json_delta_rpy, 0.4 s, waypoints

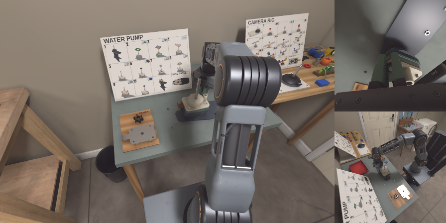R 516 -152 98, -3 3 -100, -78 -62 0, 9. Base. Head -14 49. Camera 16 147 590, 64 -16 -75, -25 -97 0

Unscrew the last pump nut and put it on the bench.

{"arm": {"position": {"x": 3.1, "y": 4.7, "z": 0.0}, "rotation": {"roll": 0.4, "pitch": -1.5, "yaw": 22.9}, "grip": 0.26}}
